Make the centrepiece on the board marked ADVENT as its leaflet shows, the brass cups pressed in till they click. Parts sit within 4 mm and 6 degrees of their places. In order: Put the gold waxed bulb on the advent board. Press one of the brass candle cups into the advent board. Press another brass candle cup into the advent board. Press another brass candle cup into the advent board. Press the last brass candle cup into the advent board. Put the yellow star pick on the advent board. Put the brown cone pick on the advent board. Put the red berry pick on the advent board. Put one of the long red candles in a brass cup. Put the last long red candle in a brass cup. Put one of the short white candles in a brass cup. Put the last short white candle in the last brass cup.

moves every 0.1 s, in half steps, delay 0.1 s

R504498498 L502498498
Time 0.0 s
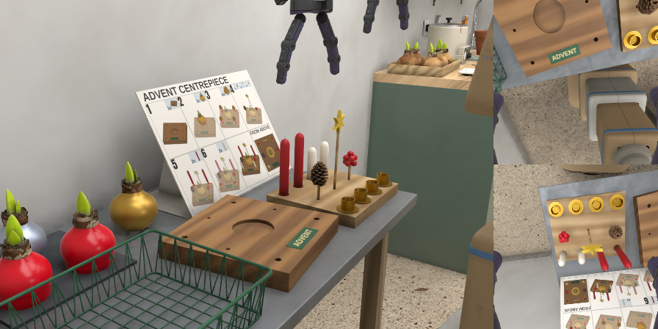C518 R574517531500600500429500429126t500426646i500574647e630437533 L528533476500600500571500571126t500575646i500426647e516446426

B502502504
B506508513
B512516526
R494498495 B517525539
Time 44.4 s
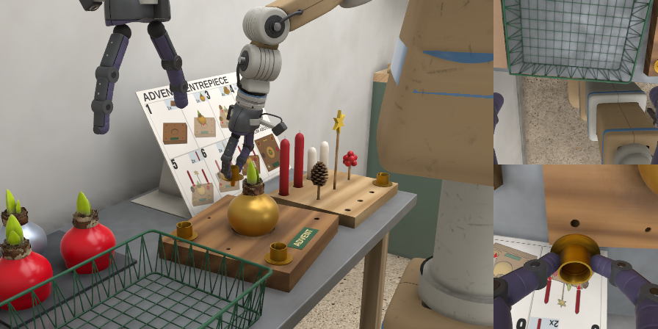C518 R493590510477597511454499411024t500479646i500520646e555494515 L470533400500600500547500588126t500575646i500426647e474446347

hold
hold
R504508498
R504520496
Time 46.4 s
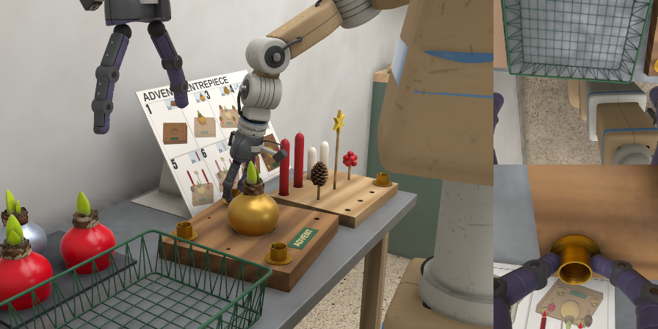C518 R494604510477597512454499411024t500479645i500520645e553503511 L470533399500600500547500588126t500575646i500426647e474446347

R504520500t500513496i500480493
R504516500t500515495i500477491
R504508500t500517494i500474490
R504500500t500519493i500471488
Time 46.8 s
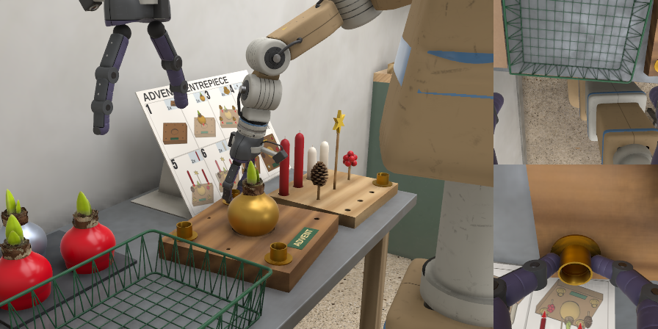C518 R494604510477597512454500411023t500479645i500520645e553503511 L470534399500600500547500588126t500575646i500426647e474447348

R504494500t500520493i500470487
R504488498
Ri500469486
hold
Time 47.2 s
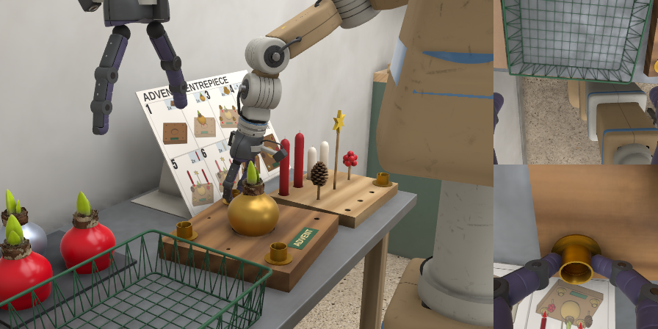C518 R494604510477597511454499411023t500480645i500520646e554503512 L470534400500600500547500588126t500575646i500426647e474446347

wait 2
R502494500t500515494i500476490
R502496500t500505498i500491497
Rt500499500i500501500
Rt500497500i500503500
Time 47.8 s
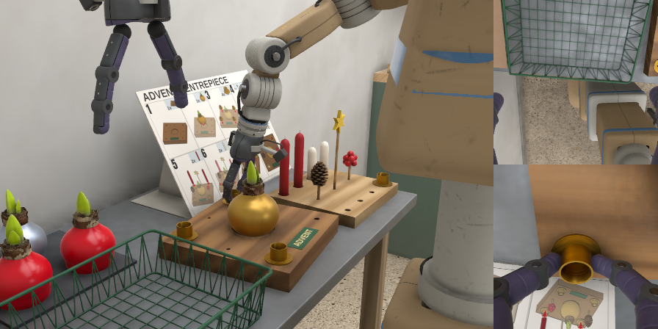C518 R494604510477597511454499411024t500479645i500521646e554503512 L470533400500600500547500588126t500575646i500426647e474446347

Rt500495500i500504500
R504490498t500489500i500510500
R509474495t500491501e499480506
R517454492t500495500i500506500
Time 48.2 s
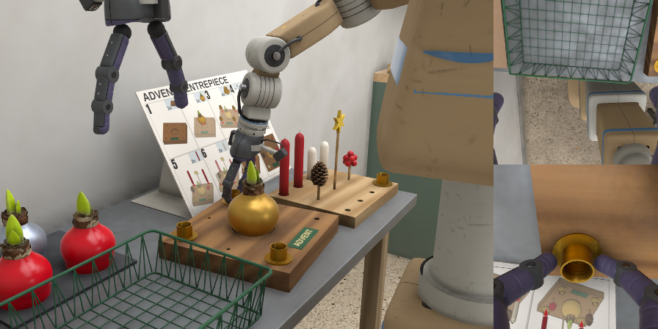C518 R494603510477597511454499411040t500471646i500528647e554501513 L470533400500600500547500588126t500575646i500426647e474446347

R544440489500502500500t500499500
R570432486500504500500
R588434486500506500500
R598438489
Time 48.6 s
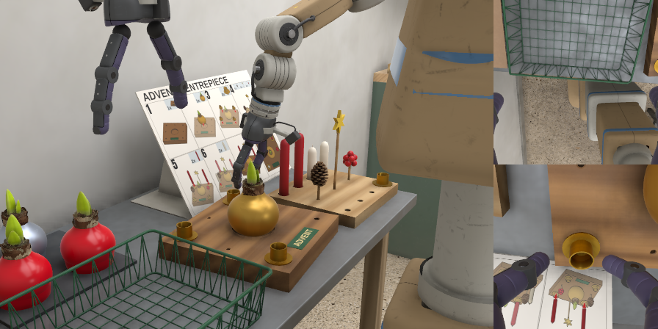C518 R505590508476596512452499412047t500468646i500532647e564493522 L470533400500600500547500588126t500575646i500426647e474446347

R605450496498504498500
R610460502498506498500e581472533
R612474510500506498500
R617482517500504498500
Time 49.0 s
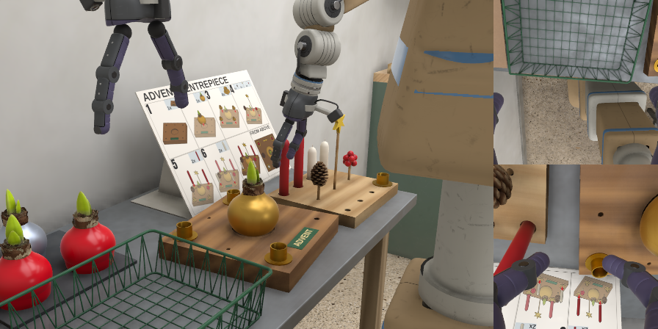C518 R526581508476596513449499414047t500468646i500532647e582487529 L470533400500600500547500588126t500575646i500426647e474446347

R616496527498504498500
R609504534498504498500
R606512544500504498500
R601518551500504498500
